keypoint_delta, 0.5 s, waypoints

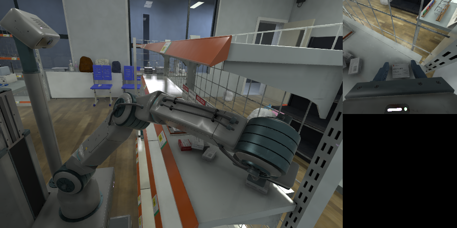R 247 285 330, 45 71 55, 78 0 -63, 61. Base. Camera 1280, 2 38 93, 100 -5 0

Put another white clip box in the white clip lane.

R500517500 B500500500
